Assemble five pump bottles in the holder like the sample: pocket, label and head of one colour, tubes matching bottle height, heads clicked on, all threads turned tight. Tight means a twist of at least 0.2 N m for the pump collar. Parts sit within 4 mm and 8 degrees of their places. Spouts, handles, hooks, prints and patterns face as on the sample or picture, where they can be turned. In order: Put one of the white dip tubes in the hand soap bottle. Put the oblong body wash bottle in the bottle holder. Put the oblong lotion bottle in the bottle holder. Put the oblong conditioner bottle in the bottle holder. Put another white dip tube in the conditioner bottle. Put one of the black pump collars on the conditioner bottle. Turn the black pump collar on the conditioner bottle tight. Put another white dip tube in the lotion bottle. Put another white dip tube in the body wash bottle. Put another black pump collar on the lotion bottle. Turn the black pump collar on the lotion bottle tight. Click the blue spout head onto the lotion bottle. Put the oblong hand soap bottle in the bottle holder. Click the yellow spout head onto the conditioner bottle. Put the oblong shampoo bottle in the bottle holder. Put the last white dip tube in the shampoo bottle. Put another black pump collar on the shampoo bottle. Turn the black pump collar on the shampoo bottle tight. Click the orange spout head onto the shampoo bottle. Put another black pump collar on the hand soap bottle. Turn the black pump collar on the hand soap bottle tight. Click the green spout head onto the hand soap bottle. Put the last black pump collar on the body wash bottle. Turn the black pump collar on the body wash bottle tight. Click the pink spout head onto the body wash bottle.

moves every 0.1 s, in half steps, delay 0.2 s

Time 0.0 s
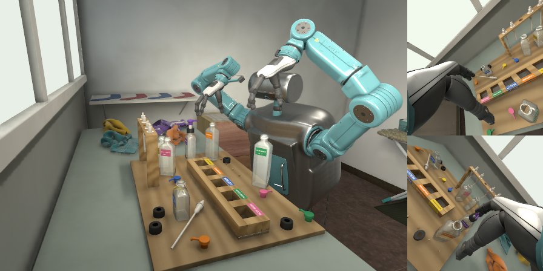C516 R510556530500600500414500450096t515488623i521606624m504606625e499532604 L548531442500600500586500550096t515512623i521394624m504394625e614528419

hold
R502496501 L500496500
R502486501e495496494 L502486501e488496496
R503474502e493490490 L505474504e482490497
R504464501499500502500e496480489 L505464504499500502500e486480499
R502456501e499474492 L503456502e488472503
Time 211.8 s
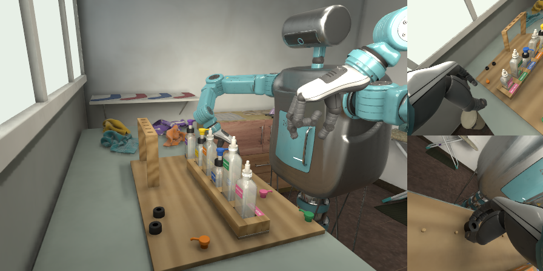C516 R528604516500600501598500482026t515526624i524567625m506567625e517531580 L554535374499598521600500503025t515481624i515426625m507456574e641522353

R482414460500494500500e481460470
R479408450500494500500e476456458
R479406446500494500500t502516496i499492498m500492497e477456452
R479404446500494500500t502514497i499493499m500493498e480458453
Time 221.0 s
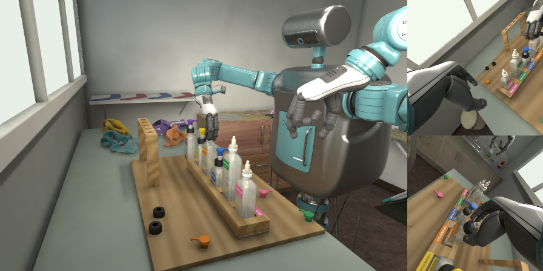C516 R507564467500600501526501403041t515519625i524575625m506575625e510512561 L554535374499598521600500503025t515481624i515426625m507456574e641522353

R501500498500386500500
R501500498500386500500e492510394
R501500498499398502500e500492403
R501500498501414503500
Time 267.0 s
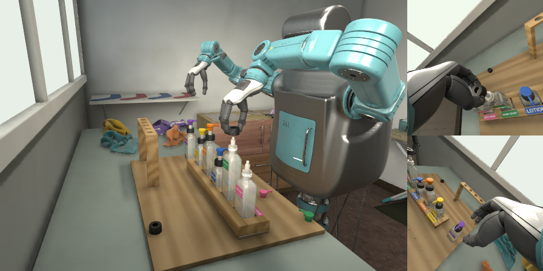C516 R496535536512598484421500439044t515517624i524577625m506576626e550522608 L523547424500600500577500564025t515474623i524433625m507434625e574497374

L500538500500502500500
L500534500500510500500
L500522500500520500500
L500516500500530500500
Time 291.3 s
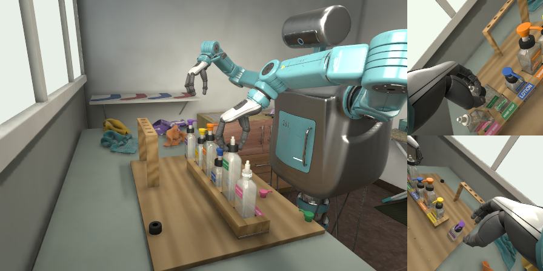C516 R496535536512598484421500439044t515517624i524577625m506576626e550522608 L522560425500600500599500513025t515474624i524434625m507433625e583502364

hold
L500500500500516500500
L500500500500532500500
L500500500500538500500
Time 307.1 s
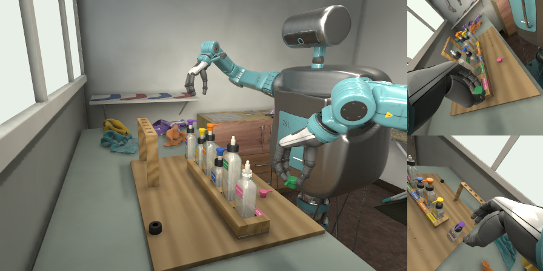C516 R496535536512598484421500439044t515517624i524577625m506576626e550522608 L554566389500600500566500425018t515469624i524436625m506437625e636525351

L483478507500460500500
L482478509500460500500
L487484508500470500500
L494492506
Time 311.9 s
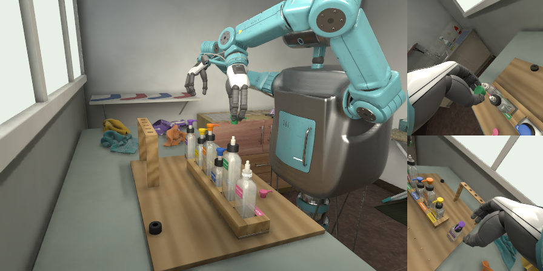C516 R496535536512598484421500439044t515517624i524577625m506576626e550522608 L523537424500600500479500598018t515470624i524436625m507437625e571473403

L500512500500488500500
L500504500500496500500
hold
hold
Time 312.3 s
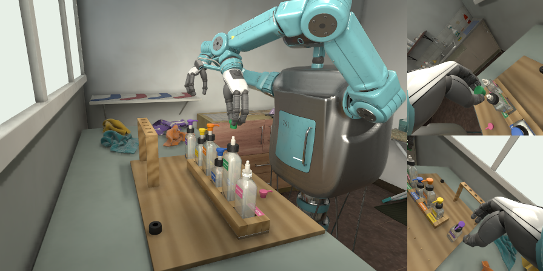C516 R496535536512598484421500439044t515517624i524577625m506576626e550522608 L523540425500600500465500594018t515470624i524436625m507437625e568476405

hold
L502512501502504501500
L502524501502508501500
L502528501500508500500
L502524501500506500500
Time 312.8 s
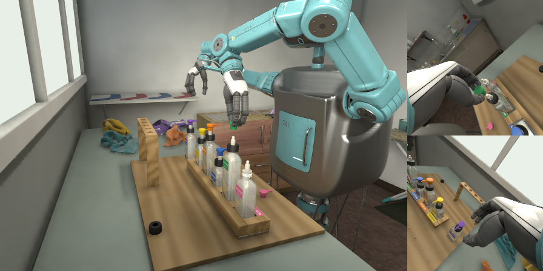C516 R496535536512598484421500439044t515517624i524577625m506576626e550522608 L523542425500600500467500594018t515470624i524436625m507437625e568476405

L502514501
Lt502483495i498508498
hold
hold
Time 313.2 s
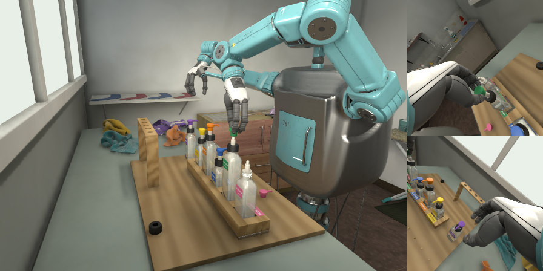C516 R496535536512598484421500439044t515517624i524577625m506576626e550522608 L523546425500600500470500595018t515470624i524436625m507437625e567477404

L498504499
L498508499
L500510500
L500510500
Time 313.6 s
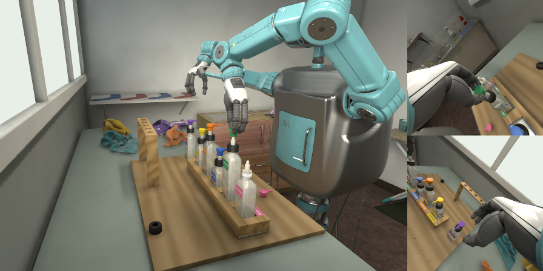C516 R496535536512598484421500439044t515517624i524577625m506576626e550522608 L523547425500600500470500595018t515470624i524436625m507437625e567477404

L500512500
L500514500
hold
hold
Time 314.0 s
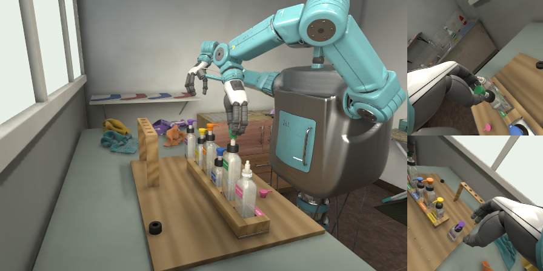C516 R496535536512598484421500439044t515517624i524577625m506576626e550522608 L523548425500600500470500595018t515470624i524436625m507437625e566478404

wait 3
L500512500t502480493i498510496m499510496
L500518500t503474490i498514495m499513494
L500522500t503473489
L500526500t503472489m499513495
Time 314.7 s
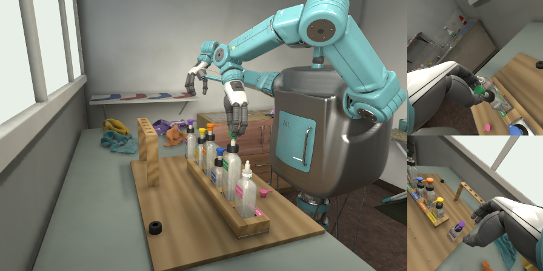C516 R496535537512598484421500439044t515517624i524577625m506576626e550522608 L523548425500600500470500595018t515470624i524436625m507437625e566478404

L500528500
L500528500i498512497m499513495
Lt503472489
hold
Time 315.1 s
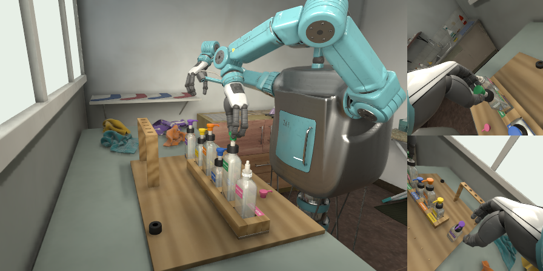C516 R496535537512598484421500439044t515517624i524577625m506576626e550522608 L523550425499600500470500595017t515469624i524436624m506438624e565479404

L499512497
L500500500
L500496500
L500492500
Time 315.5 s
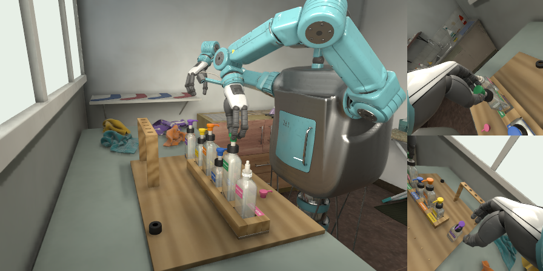C516 R496535537512598484421500439044t515517624i524577625m506576626e550522608 L523550425499600500470500595017t516469624i524436625m506437624e565479404

hold
hold
hold
Lt502478492i498511496m500511495
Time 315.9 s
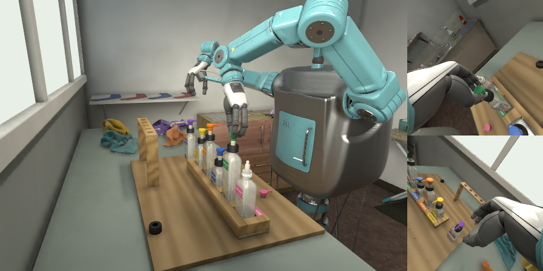C516 R496535536512598484421500439044t515517624i524577625m506576626e550522608 L523549425500600500470500595017t516469624i524435625m506437625e566479404

Lt501491498i499504499m500504499
L500500500t500501500i500499500m500499500
Lt500501500
Lt500501500i500498500m500498500
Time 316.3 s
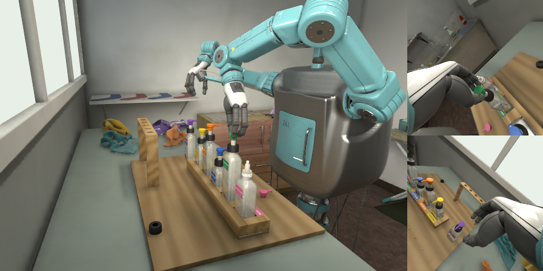C516 R496535536512598484421500439044t515517624i524577625m506576626e550522608 L523549425500600500470500595018t516469624i524435625m506437625e566479404

Lt500501500i500498500m500498500
Lt500505500i500495500m500495500
Lt500512500i500490500m500489500
Lm500489500
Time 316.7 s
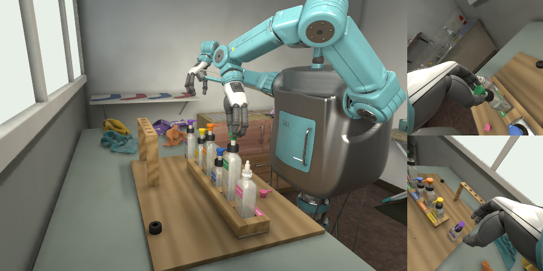C516 R496535536512598484421500439044t515517624i524577625m506576626e550522608 L523549425500600500470500595023t516472624i524433625m506434625e566479404

Lm501493500
Lt499503500
hold
hold
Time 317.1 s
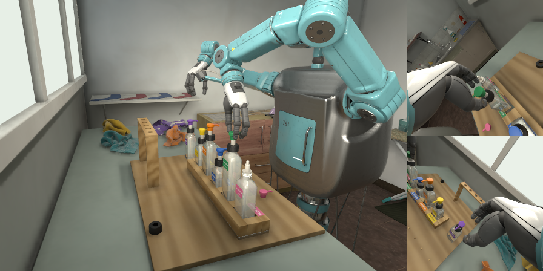C516 R496535536512598484421500439044t515517624i524577625m506576626e550522608 L523549425500600500470500595044t516483624i524423625m506423625e566479404

hold
L500498500
L500488500
L496480499
L476498485500510500500e498502499
L450528472500520500500e487518495
L437554463500526500500
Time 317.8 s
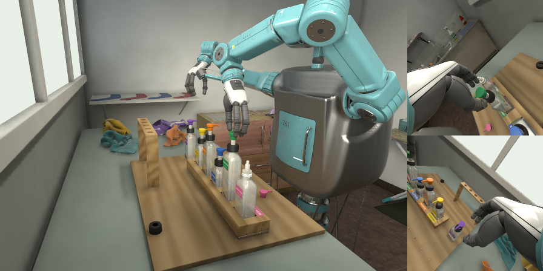C516 R496535536512598484421500439044t515517624i524577625m506576626e550522608 L523547425500600500470500595045t515484624i524423625m507423625e566478404

L431566461500528500500
L430568459499530502500e468560476
L430568459499530502500e469572468
L430570459499530502500e470576471
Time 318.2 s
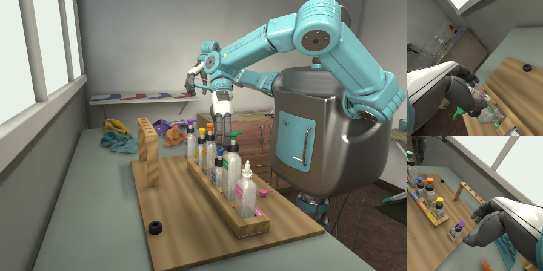C516 R496535536512598484421500439044t515517624i524577625m506576626e550522608 L511556418501600501486500599045t515484624i524423625m507423625e562484402

L429570461499530502500e473580474
L429570461499530502500e477582475
L430570459499528502500e483578483
L428570458499528502500
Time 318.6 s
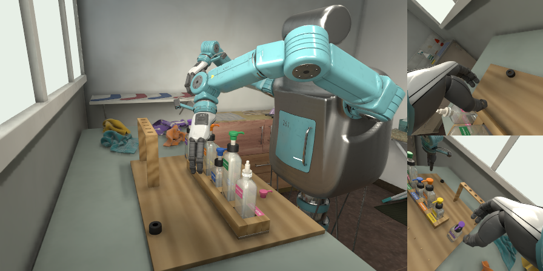C516 R496535536512598484421500439044t515517624i524577625m506576626e550522608 L496570410501600500508500600045t515483624i524423625m507423625e556500396

L430568459501530503500
L433566462501528503500
L436562465499526502500e489570513
L452548475499520502500
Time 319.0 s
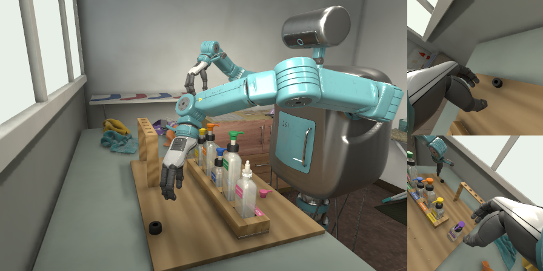C516 R496535536512598484421500439044t515517624i524577625m506576626e549523608 L481585401501600500528500596045t515483624i524423625m507423625e552515395

L471532481499514502500
L484516492
L492506497
hold
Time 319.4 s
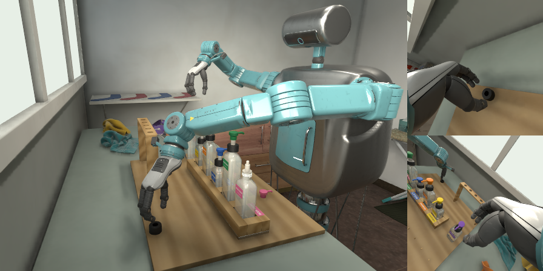C516 R496535536512598484421500439044t515517624i524577625m506576626e550522608 L472595395501600500542500591045t515483624i524423625m507423625e550526398

hold
L502510501
L500522500
L500538500
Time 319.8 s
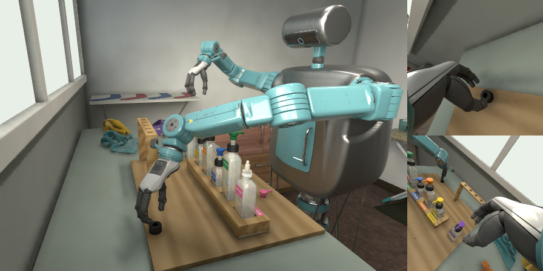C516 R496535536512598484421500439044t515517624i524577625m506576626e550522608 L471595395500600500543500590045t515483624i524423625m507423625e549527398

L500542500
L500536500
L500526500
L500514500
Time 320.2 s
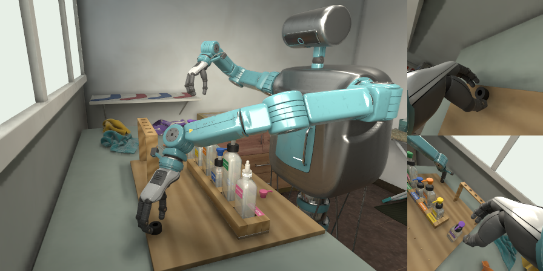C516 R496535536512598484421500439044t515517624i524577625m506576626e550522608 L471603395500600500543500590045t515483624i524423625m507423625e549531400

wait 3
Lt500494500i500505500m500505500
hold
Lt500494500i500505500m500505500
Lt500495500i500505500m500505500
